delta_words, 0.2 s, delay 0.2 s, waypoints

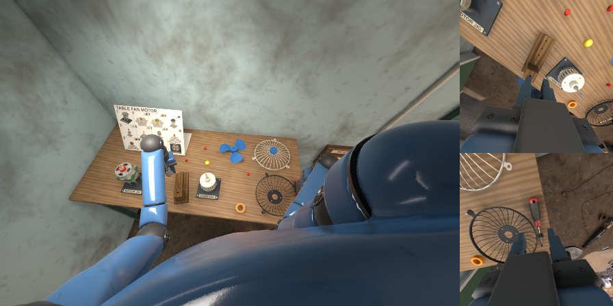R 396 807 332, 0 100 5, 98 1 -18, 46. L -286 724 356, 0 100 0, 92 0 39, 22. Base. Camera 1757, 0 84 54, 100 0 0

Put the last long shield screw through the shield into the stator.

R right 1 down 17 tipaway 0 L right 1 down 16 tipaway 0 B500500500
